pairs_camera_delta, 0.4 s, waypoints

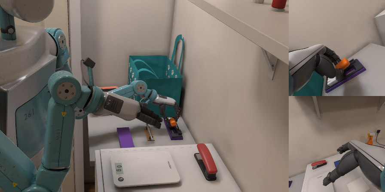R -16 52 864, 34 32 88, 87 23 -42, 96, tips 15 -12 123, 21 106 124, 4 106 125. L 129 108 1510, 28 89 37, -95 32 -4, 19, tips 14 -28 124, 24 -61 125, 6 -62 124. Base. Camera 1530, 7 -89 -44

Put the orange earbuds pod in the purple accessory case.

R: position x=+0 y=+0 z=+0 | L: position x=+6 y=+6 z=+1 rotation rx=-1.2 ry=-0.7 rz=-0.7 grip=-15 thumb thumb_x=+3 thumb_y=-20 thumb_z=-6 index index_x=-2 index_y=+11 index_z=-4 middle middle_x=-1 middle_y=+8 middle_z=-3 | base forward=+0 left=+0 turn_left=+0.0
